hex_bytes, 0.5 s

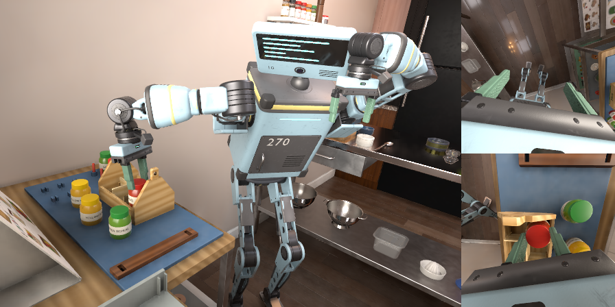R -235 406 801, 18 98 -9, -45 0 -89, 45. L 377 197 910, 0 100 0, -96 0 -26, 110. Base. Camera 529, 3 35 94, 100 -8 0

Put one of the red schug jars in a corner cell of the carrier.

7BF808940800800800AEE800800800800800800000800800800
